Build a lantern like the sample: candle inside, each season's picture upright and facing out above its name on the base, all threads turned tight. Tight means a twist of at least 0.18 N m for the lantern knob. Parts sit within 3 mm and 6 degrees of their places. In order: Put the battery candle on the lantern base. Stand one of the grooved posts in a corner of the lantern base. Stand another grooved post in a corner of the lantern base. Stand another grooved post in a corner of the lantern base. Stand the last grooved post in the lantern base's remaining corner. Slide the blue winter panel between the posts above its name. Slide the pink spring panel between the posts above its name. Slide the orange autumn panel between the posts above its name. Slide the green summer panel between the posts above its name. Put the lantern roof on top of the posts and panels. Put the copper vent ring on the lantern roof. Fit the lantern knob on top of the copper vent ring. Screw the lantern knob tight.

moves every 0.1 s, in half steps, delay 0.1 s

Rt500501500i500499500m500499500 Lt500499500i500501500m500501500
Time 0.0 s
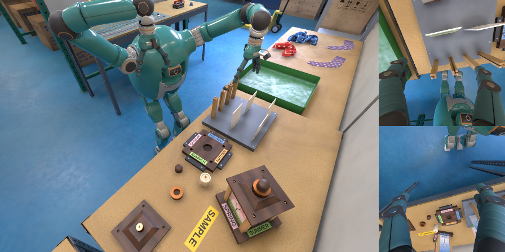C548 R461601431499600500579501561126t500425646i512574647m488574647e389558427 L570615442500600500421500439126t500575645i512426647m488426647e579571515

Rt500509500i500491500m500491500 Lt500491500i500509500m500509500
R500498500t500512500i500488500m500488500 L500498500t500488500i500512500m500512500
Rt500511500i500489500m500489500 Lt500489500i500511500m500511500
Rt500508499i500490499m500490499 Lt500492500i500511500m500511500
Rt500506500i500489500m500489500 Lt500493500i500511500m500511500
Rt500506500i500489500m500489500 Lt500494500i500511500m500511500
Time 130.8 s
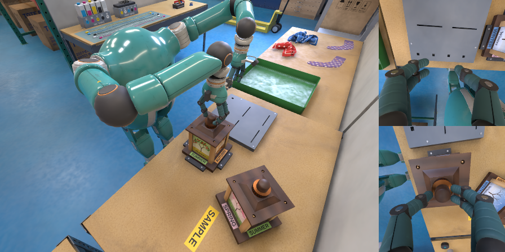C548 R521616369500600500581500441034t500474645i512525646m488525646e461568327 L554619433500600500438500421049t500534645i512467646m488467647e560560508

R500500497499380501500
R500500497499390499500
R501504499500430500500
hold
R500498500
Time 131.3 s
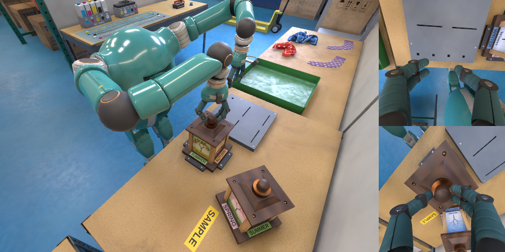C548 R522617368500600500597501523034t500474645i512525646m488525646e461572327 L554619433500600500438500421049t500534645i512467646m488467647e560560508

R499500501500500500500
Rt500503500i500497500m500497500
R500500500t500507500i500494500m500494500
R500498500t500505499i500497500m500496500
R500498500499502501500t500502500
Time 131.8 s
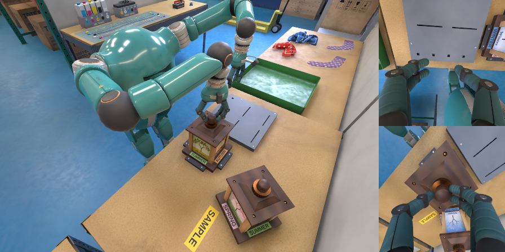C548 R522616369500600500597501523027t500478645i512522646m488522646e461571327 L554619433500600500438500421049t500534645i512467646m488467647e560560508

hold
Rt500510497i500492498m500492498
R500500500500506500500t500519493i500486496m500486496
R500500500501526499500t500523490i500482494m500483494
R499500501501552499500
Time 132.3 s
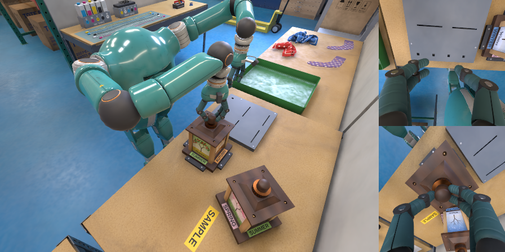C548 R521616369499600499598501518023t500480645i512520646m488519646e462571327 L554619433500600500438500421049t500534645i512467646m488467647e560560508

R499500501500582500500i500482494m500483494
R500500503500606500500t500522491e497480503
R501500501500616500500
R500500500500618500500
R500502500500620500500
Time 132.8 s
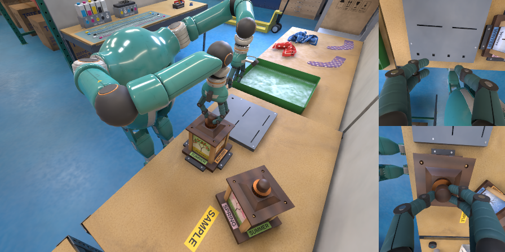C548 R521616369499600499578500437022t500481645i512520646m488519646e461568327 L554619433500600500438500421049t500534645i512467646m488467647e560560508

R500502503501620499500
R501502501500618500500e496480504
R501502501500618500500
R501502501500620500500
R503502500500620500500
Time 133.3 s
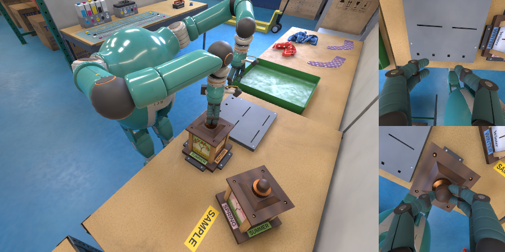C548 R522616370499600499480499402022t500481645i512520646m488519646e460563328 L554619433500600500438500421049t500534645i512467646m488467647e560560508

R501502499500618500500
R501502499500618500500e494476506
R501502499500618500500
R501502499500618500500
R501502499500620500500
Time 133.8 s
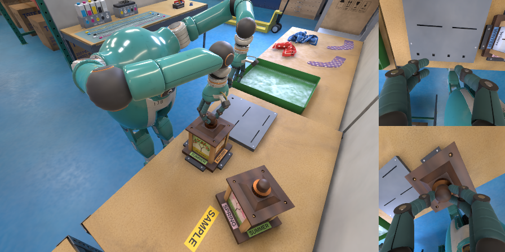C548 R522616369499600499404499473022t500481645i512520646m488519646e459558330 L554619433500600500438500421049t500534645i512467646m488467647e560560508

R500502497500620500500
R500502497500618500500
R499502499500618500500e493474510
R499502499500618500500
R499502499500618500500
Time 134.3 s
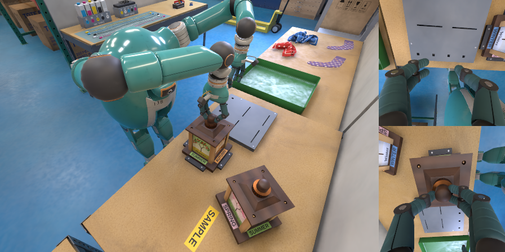C548 R522616369499600499432500573022t500481645i512520646m488519646e458553332 L554619433500600499438500421049t500534645i512467646m488467647e560560508

R499502499500620500500
R499502499500620500500
R499502499500618500500
R499502499500610500500e495472514
R499502501499570499500
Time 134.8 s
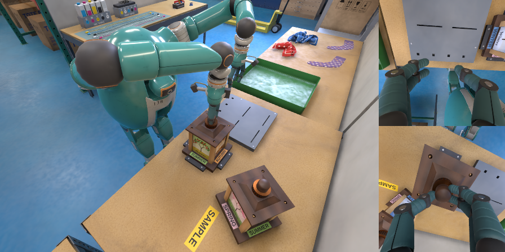C548 R522616368499600499534501594022t500481645i512520646m488519646e457547335 L554619433500600500438500421049t500534645i512467646m488467647e560560508

R500502500499526499500t500520491i500481492m500482493
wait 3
Rt500515495i500487496m500487496
Rt500504499i500496499m500496499
R500502500500498500500t500499500i500501500m500501500
R500502500500494500500t500498500i500502500m500502500
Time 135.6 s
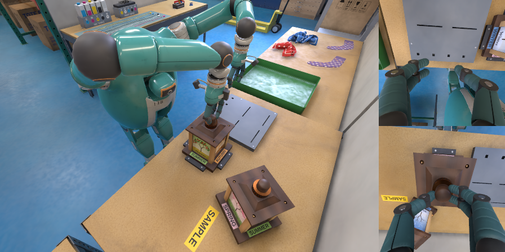C548 R522616368499600499553501585023t500480645i512521646m488520646e456544336 L554619433500600500438500421049t500534645i512467646m488467647e560560508

R501502501500472500500t500497500i500503500m500503500
R503502500501446501500m500503500
R503500500501418501500t500498500i500502500
R501498501500394500500i500501500
R501500501500384500500t500498500m500501500
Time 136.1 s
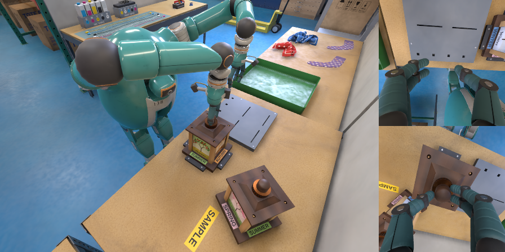C548 R522617368499600499527501596030t500477645i512524646m488523647e457547335 L554619433500600500438500421049t500534645i512467646m488467647e560560508

R501500501500382500500
R501500501500382500500m500501500e504518493
R500500503499382499500t500499500
R500500503497380500500
R500502503499380501500
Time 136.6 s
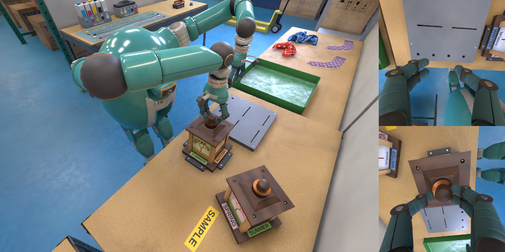C548 R522616369499600500429500570033t500475645i512524647m488525647e458553332 L554619433500600499438500421049t500534645i512467646m488467647e560560508

R499500501501382501500
R499500501500382500500
R499500501500382500500
R499500501499382501500e503514497
R499502501500382500500
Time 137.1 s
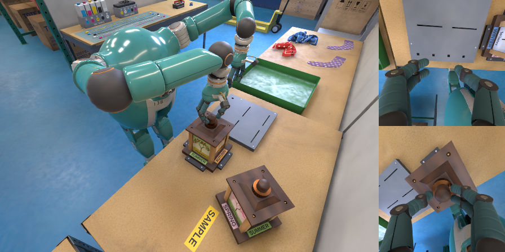C548 R522616369499600499409499458034t500474645i512524647m488525647e459560329 L554619433500600500438500421049t500534645i512467646m488467647e560560508

R497500500500380500500
R497502500499380501500
R499500499500382500500
R499500499500382500500e501514496
R499500499500382500500
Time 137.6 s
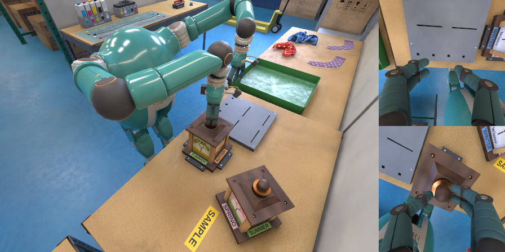C548 R522617369499600499496499400034t500474645i512524647m488525647e460565328 L554619433500600500438500421049t500534645i512467646m488467647e560560508

R499500499500382500500
R501502499499380501500
R500500497499380501500
R501500499500382500500
R501500499500382500500e501508499
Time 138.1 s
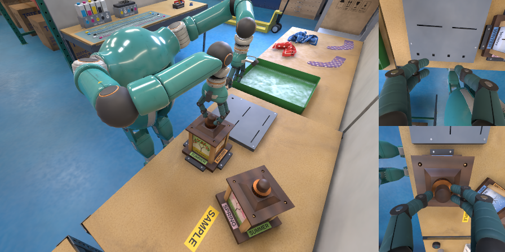C548 R521617369499600499587500451034t500474645i512524647m488525647e461569327 L554619433500600500438500421049t500534645i512467646m488467647e560560508

R500500500499390501500
R500500500500430500500
R500500500500474500500
hold
hold
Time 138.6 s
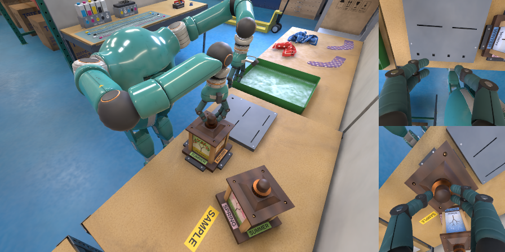C548 R521617369499600499597501523034t500474645i512524647m488525647e461571327 L554619433500600500438500421049t500534645i512467646m488467647e560560508

R501500499t500504500i500496500m500496500
Ri500495500m500495500
Rt500504500m500495500
R500500500500502500500t500504500i500495500m500495500
Rt500499500i500501500m500495500
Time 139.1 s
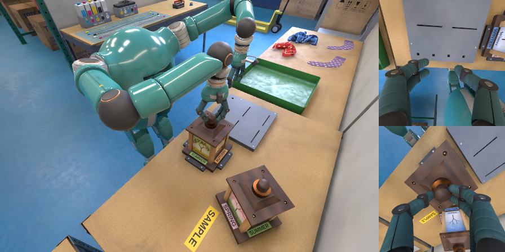C548 R522616368499600499597501523027t500477645i512521647m488520647e461571327 L554619433500600500438500421049t500534645i512467646m488467647e560560508

R500502500500506500500t500505499i500496499m500497499
R500502500500526500500t500514495i500489496m500491496
R500502500501552501500t500518493i500487495m500489495
R499502501500582500500t500516494
R499502501500606500500t500516494i500487496m500489497
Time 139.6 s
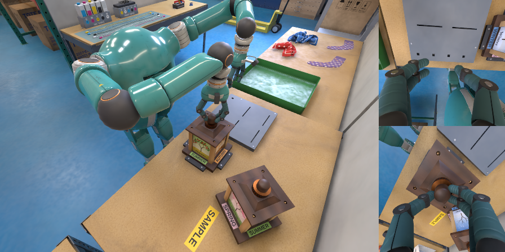C548 R522617369499600499600501503023t500479645i512520646m488518646e461571327 L554619433500600500438500421049t500534645i512467646m488467647e560560508

R500502503500616500500
R501500501501618499500e496480502
R501502501501618499500t500518493i500485495m500487496
R501502501500620500500t500517494i500486496m500488496
R501502501500620500500t500517493
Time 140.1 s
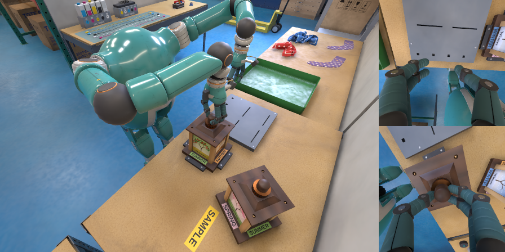C548 R522617369499600500544500410023t500479645i512520646m488518646e460567327 L554619433500600500438500421049t500534645i512467646m488467647e560560508

R501502501500618500500t500519492i500484494m500487495
R501502501500618500500t500517493i500486495m500488496e496480504
R503502500500620500500t500519492i500484494m500487495
R503502500500620500500t500518493i500485495m500488496
R501502499500618500500t500519492i500484494m500487495
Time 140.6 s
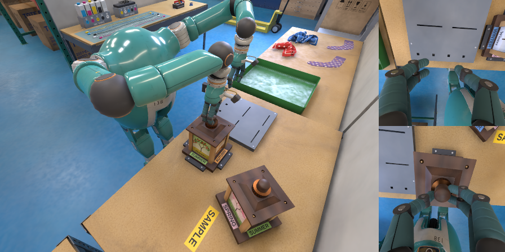C548 R522617369499600499440499420022t500479645i512520646m488518646e460562329 L554619433500600500438500421049t500534645i512467646m488467647e560560508

R503502497501618499500t500521491i500482494m500485495e494478506
R503502497501618499500t500523490i500481493m500484494
R501502499500620500500
R500502497500620500500
R503502497500618500500
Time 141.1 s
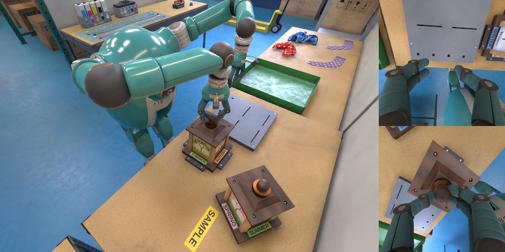C548 R522617369499600500401499517022t500480645i512520646m488517646e459557330 L554619433500600500438500421049t500534645i512467646m488467647e560560508

R501502496500618500500e496476510
R500502497500618500500
R497502497500618500500
R499502499500620500500t500517493i500486495m500489496
R499502499500620500500t500518493i500485495m500488496
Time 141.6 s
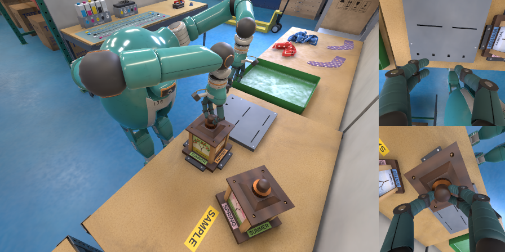C548 R522617369499600500469500595022t500480645i512520646m488517646e458551333 L554619433500600500438500421049t500534645i512467646m488467647e560560508

R499502499500618500500t500520492i500483494m500486495e495472514
R499502499500610500500t500522490i500481493m500484494
R499502499500570500500
R499502499500526500500t500520492i500483494m500486495
Rt500518493i500485495m500488496
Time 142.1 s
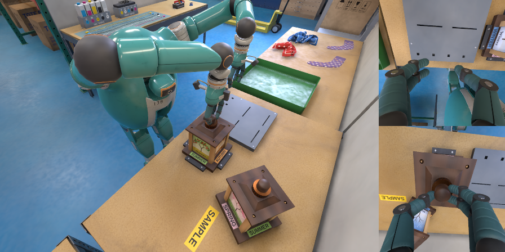C548 R522617368499600500551500586022t500480645i512520646m488517646e456545336 L554619433500600500438500421049t500534645i512467646m488467647e560560508

Rt500520492i500483494m500486495
Rt500516494i500486495m500489496
Rt500506498i500495499m500496499
R500500500t500499500i500501500m500501500
R500500500499498501500t500498500i500502500m500502500
R500502500499492501500t500497500i500503500m500503500
R500502500500472500500t500497500m500503500
R500500500500448500500i500502500
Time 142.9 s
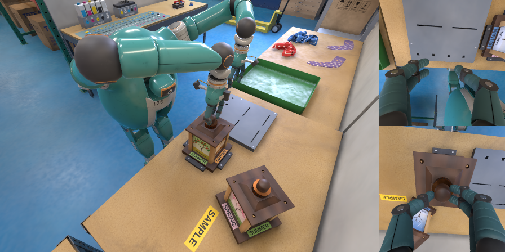C548 R522617368499600499551501586027t500477645i512523647m488520646e457545336 L554619433500600500438500421049t500534645i512467646m488467647e560560508

R500500500500418500500t500499500
R503500503500394500500
R503500500500384500500t500501500
R501500501500382500500
R501500501500382500500t500499500m500502500e504518493
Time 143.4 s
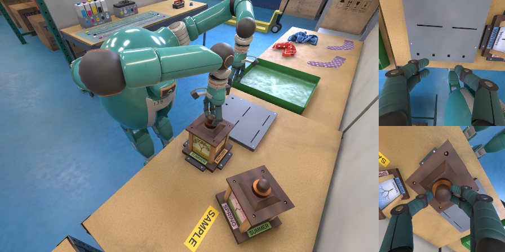C548 R522617368499600500475500597031t500475645i512525647m488522646e458551333 L554619433500600500438500421049t500534645i512467646m488467647e560560508

R500500503500382500500t500499500
R500500503500380500500
R500502503500380500500
R501500501500382500500m500501500
R499500501500382500500t500499500
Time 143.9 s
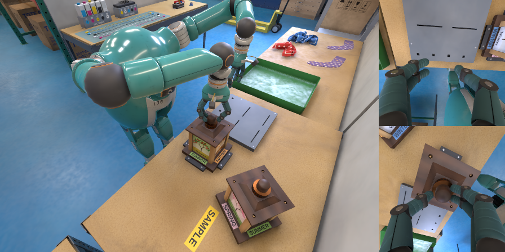C548 R522617369499600500401499511033t500475645i512525647m488524646e459557331 L554619433500600500438500421049t500534645i512467646m488467647e560560508

R499500501500382500500e503514494
R499500501500382500500
R497500500500382500500
R497500500500382500500
R497500500500382500500
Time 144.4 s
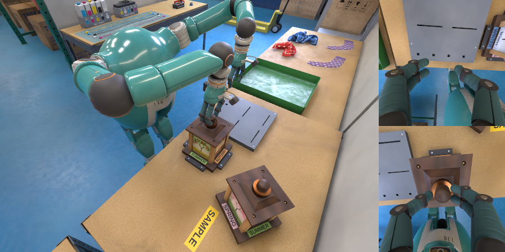C548 R522617369499600500435499424034t500474645i512525647m488525646e460562329 L554619433500600500438500421049t500534645i512467646m488467647e560560508

R497500500500380500500e503514497
R500500500500380500500
R500500500500382500500
R499502499500382500500
R500502497500382500500
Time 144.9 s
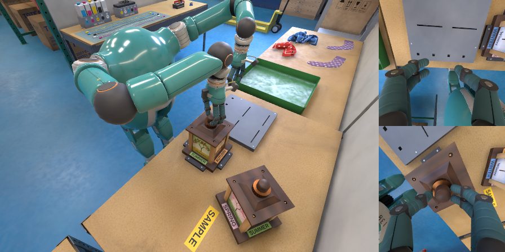C548 R522617369499600500548500412034t500474645i512525647m488525646e461566328 L554619433500600500438500421049t500534645i512467646m488467647e560560508

R500500497500382500500e501510499
R500500497500382500500
R500498497500382500500
R501502499500388500500
R501502499500430500500
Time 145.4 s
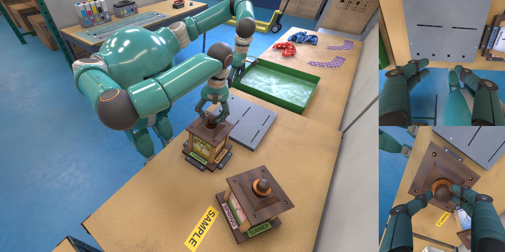C548 R522617368499600500600501502034t500474645i512525647m488525646e461571327 L554619433500600500438500421049t500534645i512467646m488467647e560560508

R500500500500474500500
hold
hold
R501500501t500503500i500496500m500496500
R500500503497502500500t500509500i500495500
Rt500504500i500495500m500495500
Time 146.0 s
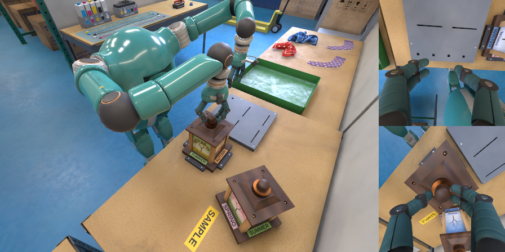C548 R522617368499600500597501523033t500474645i512524647m488524646e462572327 L554619433500600500438500421049t500534645i512467646m488467647e560560508

Rt500499500i500495500m500495500
Rt500501500i500499500m500501500
R500500500501506499500t500511497i500494498m500495498
R500500500501526499500t500520493i500488495m500489496
R500500500500552500500t500524489i500482493m500483494
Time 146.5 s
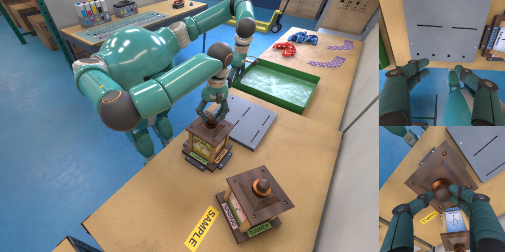C548 R522617369499600499598501521026t500478645i512521647m488521646e462572327 L554619433500600500438500421049t500534645i512467646m488467647e560560508

R500500500500582500500i500481493
R500500503500606500500t500522490m500483494e496482502
R500500503501618499500i500481493
R500500503501620499500
R500500500500618500500
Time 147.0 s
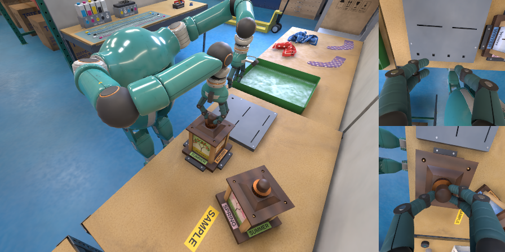C548 R522617369500600499584500446022t500481645i512520647m488520646e461569327 L554619433500600500438500421049t500534645i512467646m488467647e560560508

R501500501500618500500
R501500501501618499500e496480504
R501500501501620499500
R501500499501620499500
R503500500500618500500
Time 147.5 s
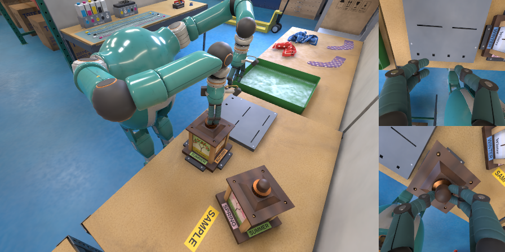C548 R522617369499600499490499401022t500481645i512520647m488520646e460564328 L554619433500600499438500421049t500534645i512467646m488467647e560560508

R503500500500618500500
R501500501500618500500e496476507
R501500499501618499500
R501500499500620497500
R501500499499620499500
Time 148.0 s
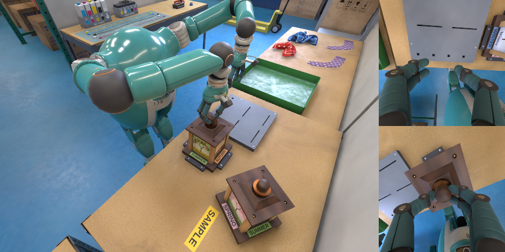C548 R522617369499600499407499463022t500481645i512520647m488520646e460559330 L554619433500600499438500421049t500534645i512467646m488467647e560560508

R501500499500618500500
R500500497501618499500e493476507
R500500497501618499500
R499500499501618499500
R499500499500620500500
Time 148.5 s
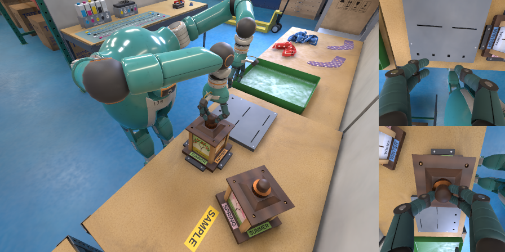C548 R522617369499600499425500566022t500481645i512520647m488520646e458554332 L554619433500600499438500421049t500534645i512467646m488467647e560560508

R499500499499620499500
R499500499499618499500e496472513
R499500499500618500500
R499500499500610500500
R500500500500570500500
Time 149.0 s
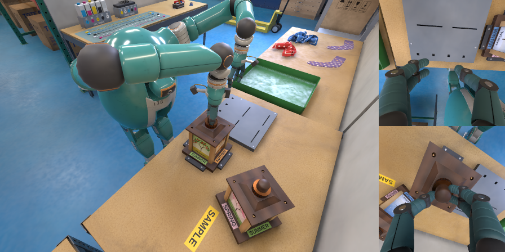C548 R522617369499600499524501597022t500481645i512520647m488519646e457548334 L554619433500600500438500421049t500534645i512467646m488467647e560560508

R500500500500526500500
R500500500
hold
R500500500500500500500t500516494i500485495m500487496
Rt500506498i500495499m500496499
Rt500499500i500501500m500501500
R500500500500498500500t500498500i500502500m500502500
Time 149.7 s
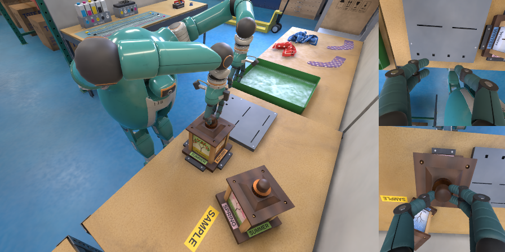C548 R522617368499600499553501585024t500480645i512521647m488520646e457546335 L554619433500600500438500421049t500534645i512467646m488467647e560560508

R500500500500494500500t500497500i500503500m500503500
R500500500500474500500i500503500m500503500
R501500501500448500500
R501500501500418500500t500499500
R503500500499396501500t500498500m500501500e504518493
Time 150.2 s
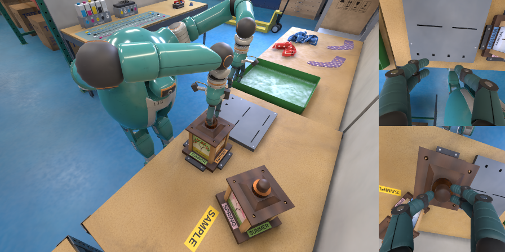C548 R522617369499600499527501596031t500476645i512525647m488524646e457547334 L554619433500600500438500421049t500534645i512467646m488467647e560560508

R503500500499386501500
R501500501500384500500
R500504503500384500500m500501500
R501500501500384500500t500499500
R500500503499384501500
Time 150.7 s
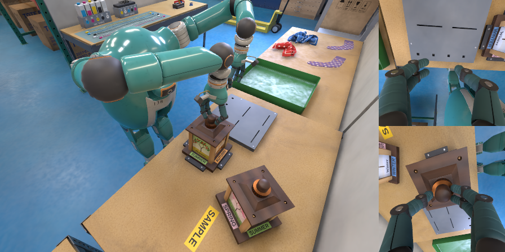C548 R522617369500600499430500572033t500474645i512525647m488525646e458553332 L554619433500600500438500421049t500534645i512467646m488467647e560560508

R499500501499384501500e504514496
R500500503500384500500
R499500501500384500500
R499500501500384500500
R499500501499384501500
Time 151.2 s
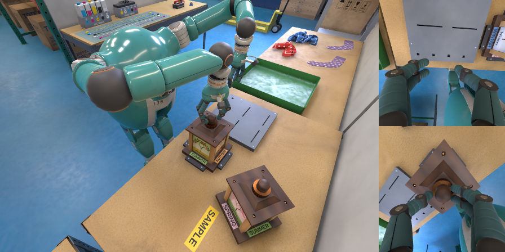C548 R522617369499600499404499473034t500474645i512525647m488525646e459559330 L554619433500600500438500421049t500534645i512467646m488467647e560560508

R499500501499384501500
R497500500500384500500e501514496
R497500500500384500500
R499500499500384500500
R500502500499384501500
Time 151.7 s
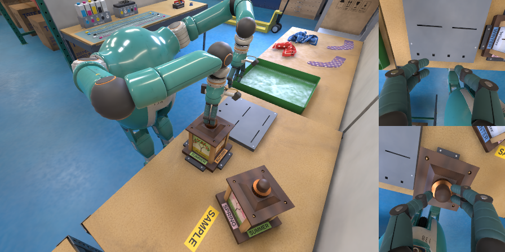C548 R522617369500600499478499402034t500474645i512525647m488525646e460563328 L554619433500600499438500421049t500534645i512467646m488467647e560560508

R500500500499384501500
R499500499499384501500
R499500499500384500500e501510496
R499500499500384500500
R500500497499392501500
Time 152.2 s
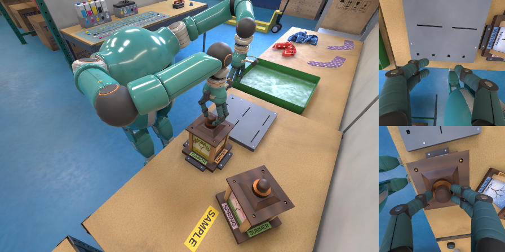C548 R522617369500600499568499426034t500474645i512525647m488525646e461568327 L554619433500600500438500421049t500534645i512467646m488467647e560560508

R501498499499432501500
R500500500
R500500500500496500500
hold
hold
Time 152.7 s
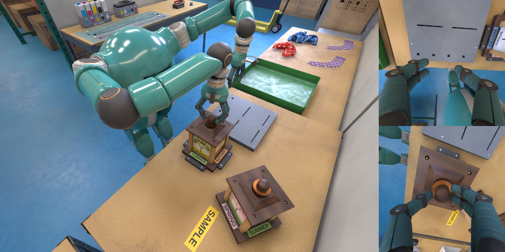C548 R522617369500600498595500470034t500474645i512525647m488525646e461570327 L554619433500600500438500421049t500534645i512467646m488467647e560560508

R500500500503502500500t500504500i500495499m500496500
R500500497i500494499
R500500497t500504500m500496500
R500500500500502500500t500504500i500495500m500496500
R500500500t500499500i500501500m500496500
R500500500500506500500m500496500
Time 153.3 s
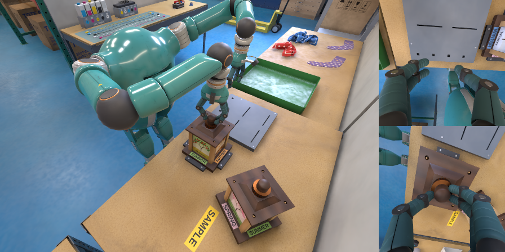C548 R522617369500600500595500468027t500477645i512521647m488521646e461570327 L554619433500600500438500421049t500534645i512467646m488467647e560560508

R500500500500526500500t500506498i500495499m500497499
R500502500501552501500t500520493i500485496m500488496
R499502501501582501500t500522492i500484495m500487495
R500500503500606500500t500523491i500483494m500484494e496482504
R501502501500616500500t500523490i500481493m500483493
